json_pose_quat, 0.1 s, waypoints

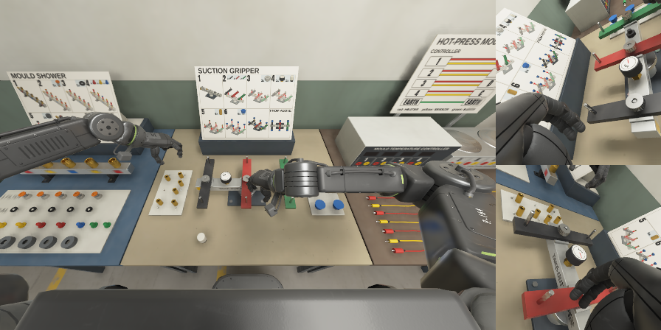R 376 -35 182, -1 0 -100, 74 68 0, 40, tips 13 13 105, 20 65 106, 5 65 105, -9 34 55, -18 33 50. L 498 267 210, 0 0 -100, -59 81 0, 48, tips 13 -9 105, 20 -70 105, 5 -70 106, -8 -34 55, -18 -33 50. Base. Head 0 52. Camera 129 1 648, 61 0 -79, 0 -100 0
{"right": {"position": [0.376, -0.035, 0.182], "rotation": [0.003, -0.402, -0.916, 0.001], "gripper": 0.040, "thumb": [0.013, 0.013, 0.105], "index": [0.020, 0.065, 0.106], "middle": [0.005, 0.065, 0.105], "ring": [-0.009, 0.034, 0.055], "little": [-0.018, 0.033, 0.050]}, "left": {"position": [0.498, 0.267, 0.210], "rotation": [0.001, 0.308, -0.951, 0.002], "gripper": 0.048, "thumb": [0.013, -0.009, 0.105], "index": [0.020, -0.070, 0.105], "middle": [0.005, -0.070, 0.106], "ring": [-0.008, -0.034, 0.055], "little": [-0.018, -0.033, 0.050]}, "base": [0.000, 0.000, 0.000], "head": [-0.002, 0.909]}

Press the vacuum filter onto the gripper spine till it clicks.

{"right": {"position": [0.336, 0.045, 0.172], "rotation": [0.001, -0.419, -0.908, 0.001], "index": [0.020, 0.066, 0.105], "little": [-0.017, 0.033, 0.050]}, "left": {"position": [0.504, 0.317, 0.220], "rotation": [0.001, 0.402, -0.916, 0.001], "gripper": 0.049, "index": [0.021, -0.071, 0.105], "ring": [-0.009, -0.034, 0.055]}, "head": [0.001, 0.907]}
